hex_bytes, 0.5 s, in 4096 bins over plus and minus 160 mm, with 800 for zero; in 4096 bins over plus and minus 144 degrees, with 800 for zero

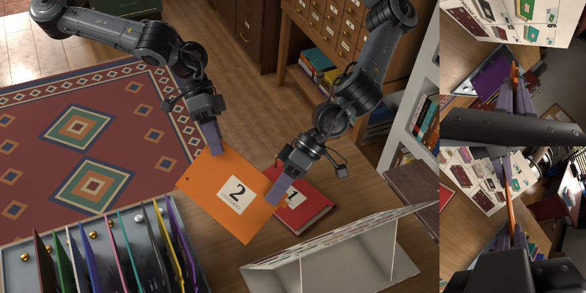R -18 750 687, 30 65 -70, -20 -68 -71, 9. L 103 811 598, -57 67 -47, -20 -67 -71, 9. Base. Camera 1081, -1 73 68, 100 2 0

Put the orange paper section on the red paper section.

7FD7F78038057FF7FEAE27FF8057FF800800800FEA800800800
